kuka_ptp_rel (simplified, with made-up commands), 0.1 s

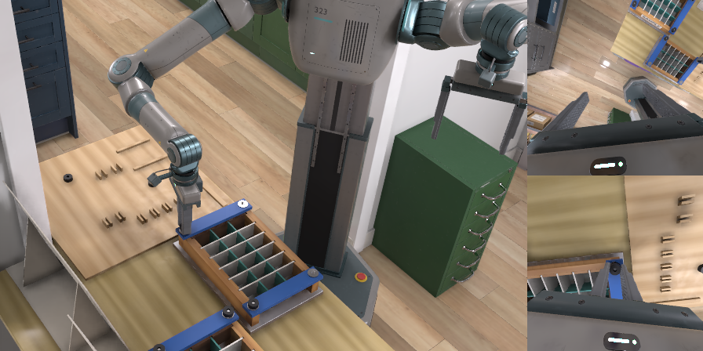R joints 46 46 -63 105 60 -90 103, 544 -281 952, 1 0 -100, -78 -62 0, 25. L joints 138 48 -120 92 -60 97 -143, 576 358 1454, 0 0 -100, 0 -100 0, 128. Torso joints 924. Base. Camera 1837 225 2320, -74 -17 -65, -28 96 7

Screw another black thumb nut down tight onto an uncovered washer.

R: PTP_REL {A1 0.04, A2 0.03, A3 -0.08, A4 0.01, A5 0.01, A6 0.05, A7 0.20}
R: GRIP(18.6)
